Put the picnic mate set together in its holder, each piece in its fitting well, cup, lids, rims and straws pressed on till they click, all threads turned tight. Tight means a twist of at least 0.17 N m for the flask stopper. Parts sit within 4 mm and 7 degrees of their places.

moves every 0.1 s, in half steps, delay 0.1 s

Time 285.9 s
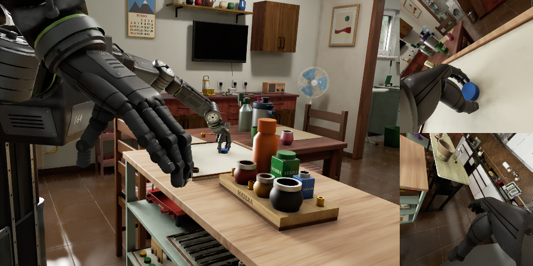C512 R482530334502600501595498470081t513483600i518595601m503595602r490596599l476593582e386497328 L531602625500600500443500418045t512490605i520432605m505433605r491466556l482467550e463521570

L498498500500502500500t500496500i500505500m500505500
Lt500496500i500505500m500505500
Lt500499500i500505500m500503500
L498498500500502498500t500501500i500505500m500500499
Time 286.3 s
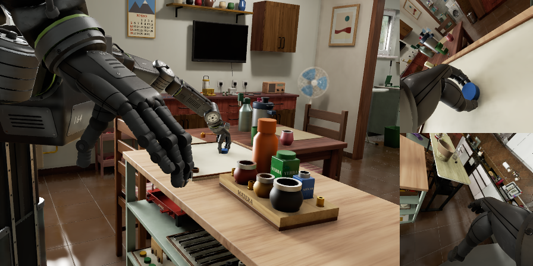C512 R483530334502600501595498470081t513483600i518595601m503595602r490596599l476593582e386497327 L531602625500600500442500418036t512487605i520438606m505439606r491466556l482467550e463521570

Lt500496499i500502499m500502499
L498494500500504500500t501488498i499503499m500505498r500500498l500500499
L496478500500502500500t502482497i499505499m500508498l500500498e494482505
L498454498t501487498i499505499m500506498r500500497l501500498
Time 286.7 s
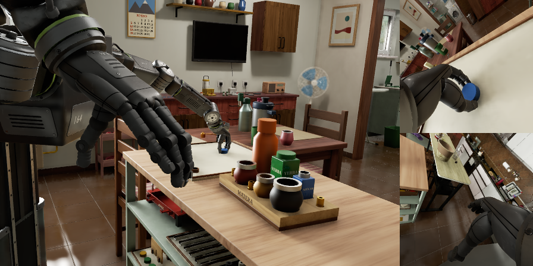C512 R483530334502600501595498470081t513483600i518595601m503595602r490596599l476593582e386497327 L531602625500600500441500419034t512486604i520439605m505439605r491466555l482467550e463521570

L505422490500502500500i500506499l501500498
L518396477498504500500m500507498r500500498l501499498
L538386457498510500500t500488498i499507499r500500498
L557390436496514500500t501486497r500500498l500500498
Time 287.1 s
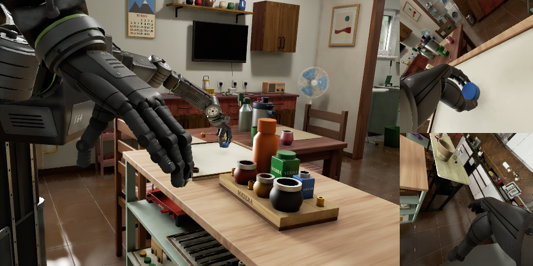C512 R482530334502600501595498470081t513483600i518595601m503595602r490596599l476593582e386497328 L533591624500600500440500420033t513485604i520439605m505440605r491466552l483467547e458514573

L575404416496518500500t501484497i499508498m500508498r500500498l500500498
L584416400496520500500t501483497m500509498r500500498
L587428391496522500500r500500498l500500498
L588434385494524500500r500499498l500499498
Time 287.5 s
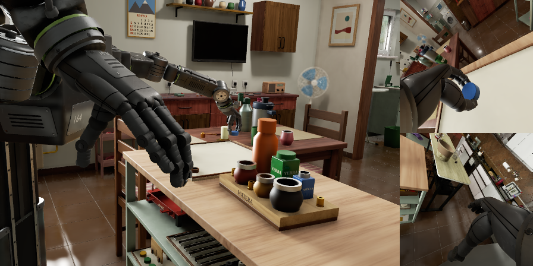C512 R482530334502600501595498470081t513483600i518595601m503595602r490596599l476593582e386497327 L542578614500600498434499425033t513485604i520439605m505440605r492467550l482467545e458512573

L584440382494524502500
L582442376494524502500
L577446372494524502500
Re500498500 L573448369494526502500r500499499l500499499e552480472
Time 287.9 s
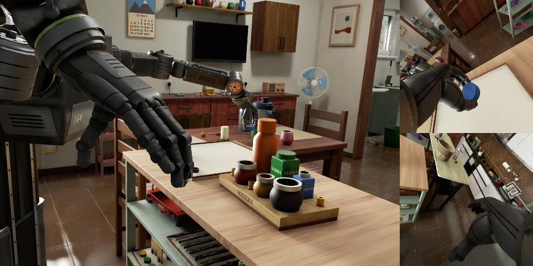C512 R482530334502600501595498470081t513483600i518595601m503595602r490596599l476593582e386497328 L555569596499600496425496433033t513485604i520440605m505440605r492466548l482466543e465510570

L567452367494526502500e553478470
L563452365494526502500
L559454362494526502500
L556456358494526502500
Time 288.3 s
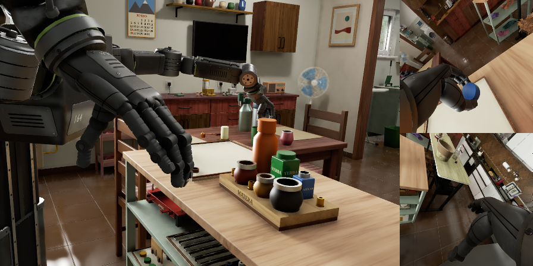C512 R483530334502600501595498470081t513483600i518595601m503595602r490596599l476593582e385496328 L567560573497600493416493445033t513485604i520440605m505440605r492465547l482465542e475507565

L550458356494526502500
L544460353496526502500
L538462351496526502500e552480454
L532464350496526502500e550478452
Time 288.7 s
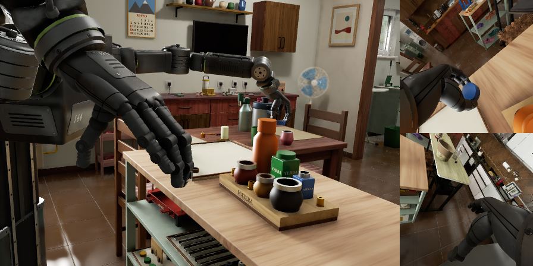C512 R483530334502600501595498470081t513483600i518595601m503595602r490596599l476593582e385496328 L575555554495599491411491456033t513485604i520440605m505440605r492465547l482465542e481505560

L526466348494526502500
L520470347494526504500
L515476345494526504500
L511484344496526504500
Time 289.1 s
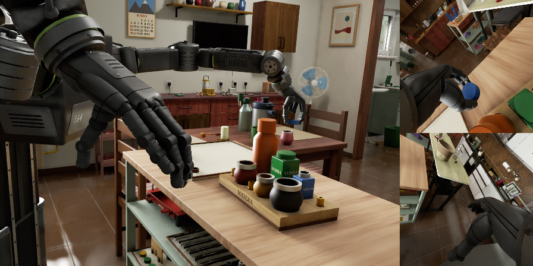C512 R482530334502600501595498470081t513483600i518595601m503595602r490596599l476593582e385497328 L579550531492599489406489469033t513485604i520440605m505440605r492465547l482465542e488502553

L505494344496524504500e547492438
L500508348496524504500e543494437
L495536359496522504500
L492566375496520502500
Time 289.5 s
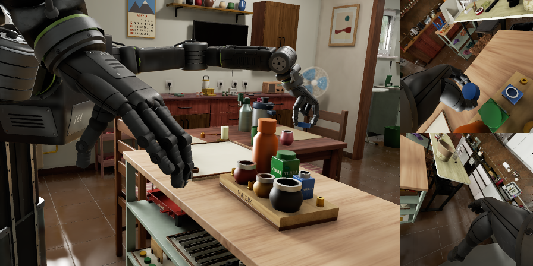C512 R483530334502600501595498470081t513483600i518595601m503595602r490596599l476593582e385497328 L581549504488599489402486483033t513485604i520440605m505440605r492465547l482465542e497501541

L491596409496514502500
L493614443
L494610473498504500500
L495594492
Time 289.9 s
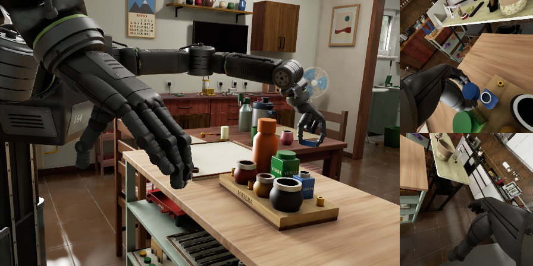C512 R482530334502600501595498470081t513483600i518595601m503595602r490596599l476593582e385497328 L580560491486598488402485490033t513485604i520440605m505440605r492465547l482465542e500506537

L496564498
L498538500
L498518500
L498508502
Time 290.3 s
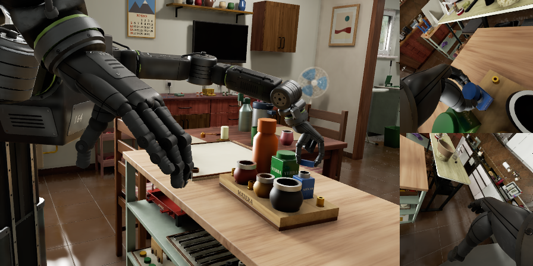C512 R482530334502600501595498470081t513483600i518595601m503595602r490596599l476593582e385497328 L580573489486598488401485491033t513485604i520440605m505440605r492465547l482465542e501512535

L498502502500502500500
Le502494496
hold
L498498502
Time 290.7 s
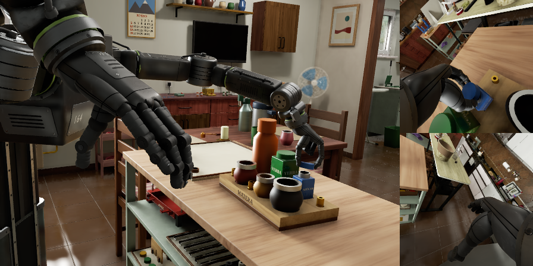C512 R482530334502600501595498470081t513483600i518595601m503595602r490596599l476593582e385497328 L580574489486598488401485492033t513485604i520440605m505440605r492465547l482465542e501512535

hold
hold
hold
Lt502483497m499509497r500499499
hold
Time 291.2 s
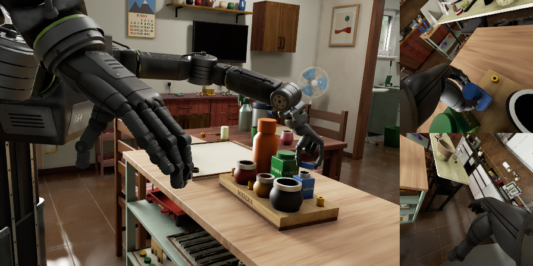C512 R482530334502600501595498470081t513483600i518595601m503595602r490596599l476593582e385496328 L580574489486598488401485492033t513485604i520440605m505440605r492465547l482465542e501511535

L498500504
hold
hold
L496500504
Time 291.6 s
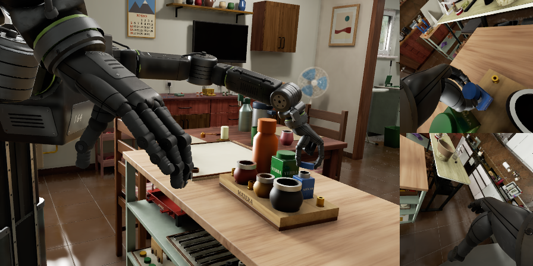C512 R482530334502600501595498470081t513483600i518595601m503595602r490596599l476593582e385496328 L580574490486598488401485492033t513485604i520439605m505440605r492464547l482465542e501511535

L494504504
L494510504
L494512504
L496514502
L494510500
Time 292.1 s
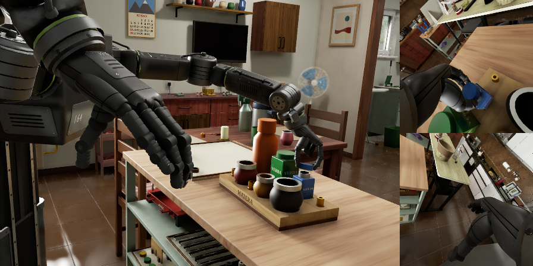C512 R482530334502600501595498470081t513483600i518595601m503595602r490596599l476593582e385496328 L579575490486598488401485492033t513485604i520439605m505440605r492464547l482465542e501512535

L494508498
L492504495
L492502495500500496500t500483497
L492502495507500491500
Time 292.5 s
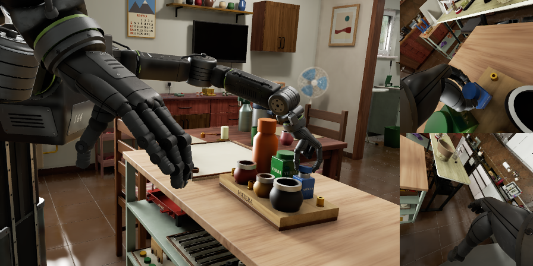C512 R482530334502600501595498470081t513483600i518595601m503595602r490596599l476593582e385496328 L579577489486598488401485492033t513485604i520439605m505440605r492464547l482465542e501513535

L492504495511500485500
L492504497516500481500
L492506497518500481500
L494508500515500483500
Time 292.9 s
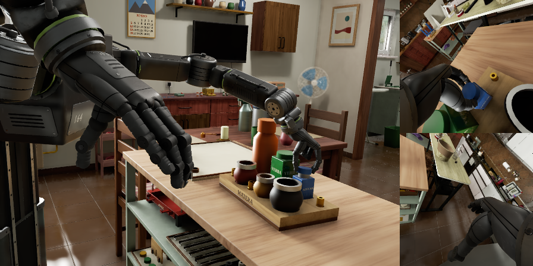C512 R482530334502600501595498470081t513483600i518595601m503595602r490596599l476593582e385496328 L578577489494600494401493492033t513485605i520439605m505440605r492464547l482465542e500512536

L498510502511500487500
L500510504507500493500
L500510504
L498506502
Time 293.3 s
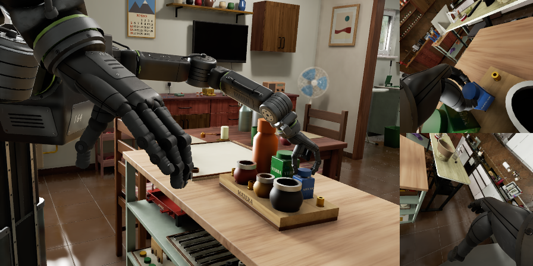C512 R482530334502600501595498470081t513483600i518595601m503595602r490596599l476593582e385496328 L578579489500600500400500491033t513485605i520439605m505440605r492464547l482465542e500513536

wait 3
Lt500492499i499504500m500505499
Lt500501500i500501500m500501500
L498500502500502500500i500499500m500499500
Lt500502500i500498500m500498500
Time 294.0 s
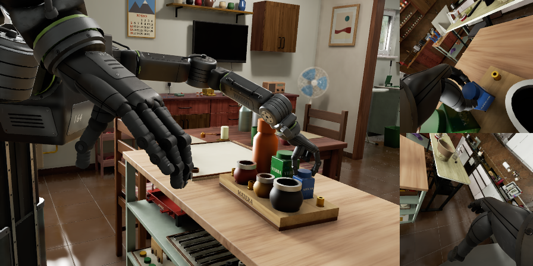C512 R482530334502600501595498470081t513483600i518595601m503595602r490596599l476593582e385496328 L578580489500600500400500491034t513486605i520439605m505440605r492464547l482465542e500513536

L498492502t500502500i500498500m500498500
L498482502t500503500i500497500m500497500
L498470502i500497500m500497500
L498466502t500501500m500496500r500500501l500501501
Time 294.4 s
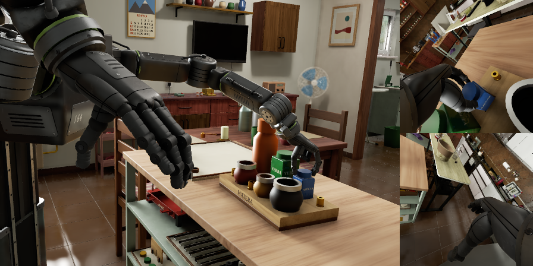C512 R483530334502600501595498470081t513483600i518595601m503595602r490596599l476593582e385496328 L578578489500600500400500492040t513489605i520436605m505437605r492464547l482465542e500513536

L498472502t500499500r500502505l500502504
Li500499500r500501504
Lm501499500r500501503l501501505
Lt500499500r500502503
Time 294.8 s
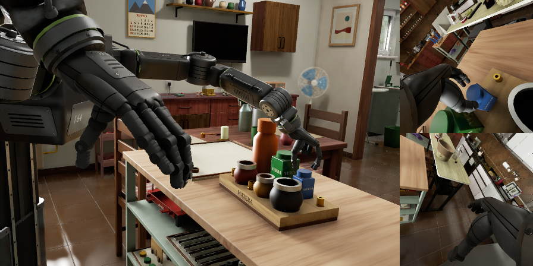C512 R482530334502600501595498470081t513483600i518595601m503595602r490596599l476593582e385496328 L578575489500600500400500492042t513489605i520434605m505434605r492465551l481467546e500511537

Lr500502503l501500503
hold
Lt500497500i500503500m500503500r500499503l500500502
Lt500491500i500509500m500509500
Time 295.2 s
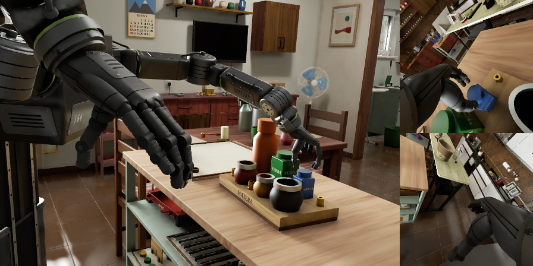C512 R482530334502600501595498470081t513483600i518595601m503595602r490596599l476593582e385496328 L578574489500600500400500492041t513488605i520434605m506434605r492467554l482467549e500511537

Lt500488500i500512500m500512500
L498500500t500488500i500512500m500513500
Lt500489500i500506500m500506500
L496500500t500496500i500506500m500506500
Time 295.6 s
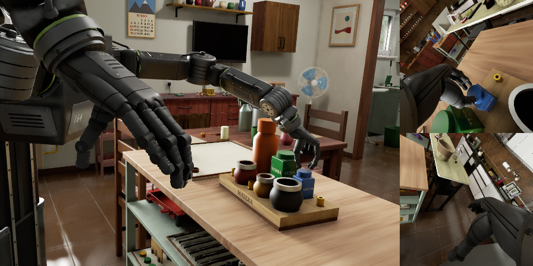C512 R482530334502600501595498470081t513483600i518595601m503595602r490596599l476593582e385496328 L578575489500600500400500492017t513476605i520446606m506446606r492466556l482467550e500511537

L496500500t500496500
Lt500496499i499504499m500504499r500500499
L496502500t500498500i500501500m500501500r499500500
L498504500
